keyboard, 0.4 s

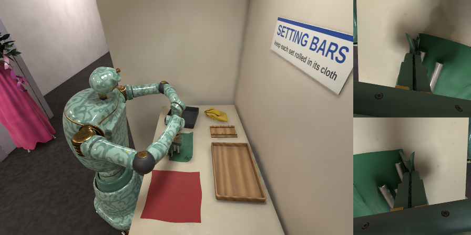R -83 745 734, -24 97 3, -97 -24 7, 2. L -74 748 898, -25 97 1, 97 25 -5, 2. Base. Camera 786, -3 57 82, 100 5 0

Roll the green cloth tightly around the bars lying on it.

R> d11 r1 j5 L> d10 r1 s1 i1 j5
